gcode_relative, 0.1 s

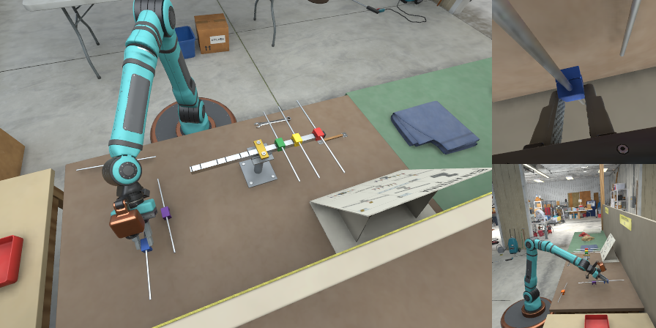R 802 -351 75, 77 -12 -62, 15 99 0, 24. Camera 1066 -164 788, -46 25 -85, 44 90 3

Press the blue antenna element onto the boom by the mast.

G91 G1 X0.3 Y0.5 Z0.4 A0.0 B0.0 C0.0 S0.4
